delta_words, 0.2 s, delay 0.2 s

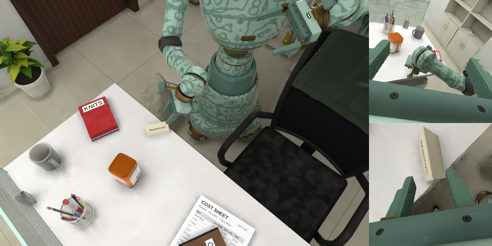R -84 883 541, -50 86 -13, -22 1 97, 45. L 219 535 587, -95 18 -24, -27 -18 95, 110. Camera 977, -2 87 50, 100 2 0

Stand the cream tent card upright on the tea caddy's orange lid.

R left 2 down 5 cw 1 L right 0
